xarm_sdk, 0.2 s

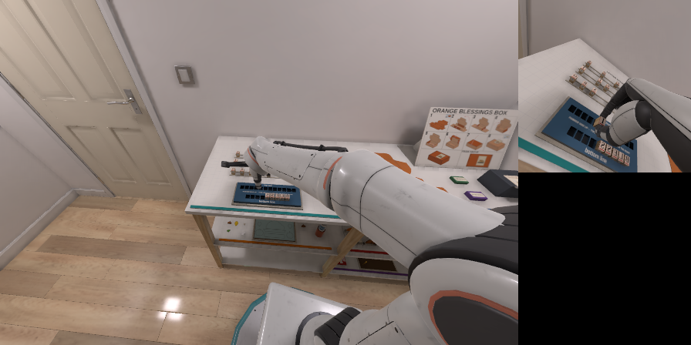R 502 312 89, 2 0 -100, 98 19 2, 6, tips 21 46 177, 23 84 178, 9 64 89, -15 61 79, -31 60 72. Base. Camera 19 179 633, 69 19 -70, 27 -96 0
arm.set_servo_cartesian([502.4, 311.8, 88.9, 178.7, 0.1, 100.7])
arm.set_gripper_position(40)
arm.move_thumb(21.2, 46.3, 176.6)
arm.move_index(22.6, 83.6, 177.9)
arm.move_middle(9.4, 64.3, 89.0)
arm.move_ring(-14.6, 60.6, 79.5)
arm.move_little(-31.1, 59.6, 72.1)
base.move(0.0, 0.0, 0.0)

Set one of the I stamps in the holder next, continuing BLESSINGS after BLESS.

arm.set_servo_cartesian([481.2, 295.2, 88.3, 179.6, 0.4, 100.7])
arm.set_gripper_position(0)
arm.move_thumb(22.2, 56.2, 174.2)
arm.move_index(23.7, 74.4, 174.9)
arm.move_middle(9.3, 64.4, 88.7)
arm.move_ring(-15.0, 61.3, 79.1)
arm.move_little(-30.5, 59.5, 72.1)
base.move(0.0, 0.1, 0.0)
